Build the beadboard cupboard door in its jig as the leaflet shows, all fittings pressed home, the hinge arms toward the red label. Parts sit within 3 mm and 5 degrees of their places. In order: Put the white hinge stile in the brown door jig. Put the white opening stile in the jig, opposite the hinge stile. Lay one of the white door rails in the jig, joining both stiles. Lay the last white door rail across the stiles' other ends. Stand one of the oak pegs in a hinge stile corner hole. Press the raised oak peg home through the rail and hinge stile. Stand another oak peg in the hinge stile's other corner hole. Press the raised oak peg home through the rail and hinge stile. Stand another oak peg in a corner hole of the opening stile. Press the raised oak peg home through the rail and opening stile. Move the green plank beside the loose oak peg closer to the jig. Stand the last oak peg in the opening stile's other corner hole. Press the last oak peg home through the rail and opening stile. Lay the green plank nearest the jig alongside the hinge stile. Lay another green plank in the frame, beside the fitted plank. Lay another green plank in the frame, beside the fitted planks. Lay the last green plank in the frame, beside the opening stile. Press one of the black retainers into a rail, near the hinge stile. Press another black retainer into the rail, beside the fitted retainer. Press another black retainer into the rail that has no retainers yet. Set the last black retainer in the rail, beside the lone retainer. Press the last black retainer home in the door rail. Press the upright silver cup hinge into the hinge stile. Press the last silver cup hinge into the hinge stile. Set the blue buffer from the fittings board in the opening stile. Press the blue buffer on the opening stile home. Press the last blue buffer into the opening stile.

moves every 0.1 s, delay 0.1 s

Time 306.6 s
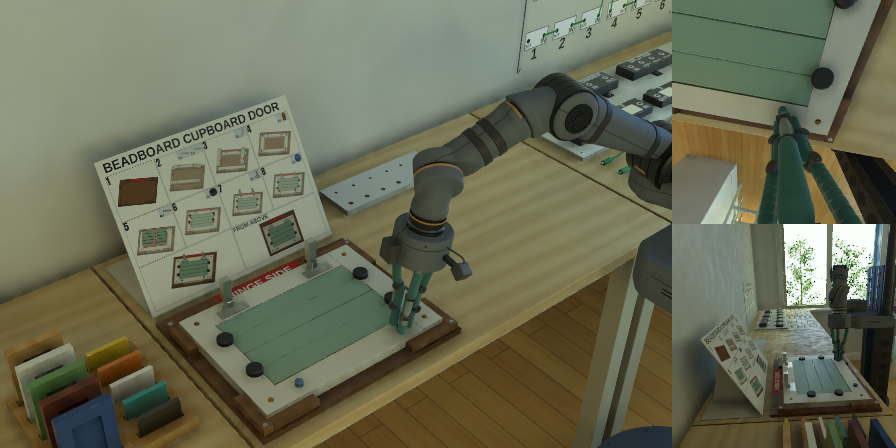C536 R529771555485599492501508600014e592680582

R500496500500500501500
hold
hold
R500501500
R500504500500500500510
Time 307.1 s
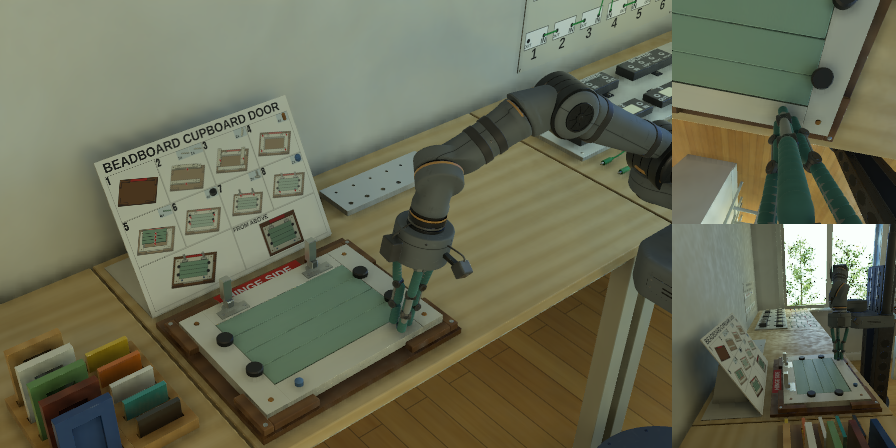C536 R529771555484598492501508600014e592680582

R500503500500500501508
hold
hold
R500499500
R500492499
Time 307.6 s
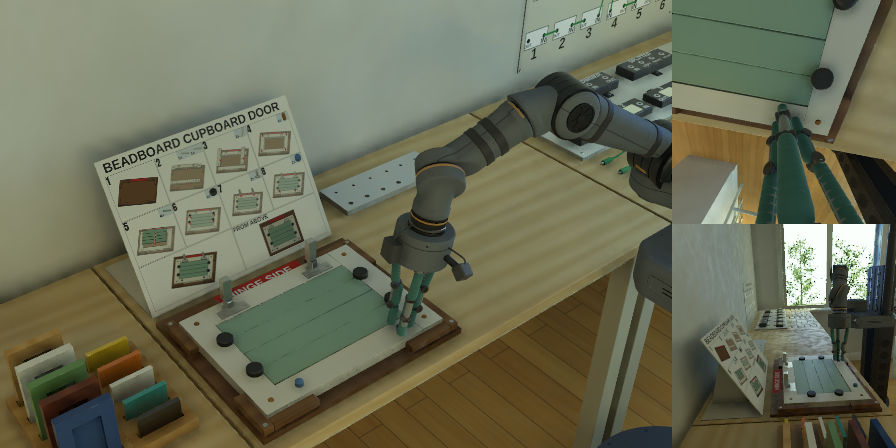C536 R529771555483598492501508600022e592680582

R500485500500500499540
R500479500500500499540
R500476500500500500540
R500472500501500500540
R500468500501500500535
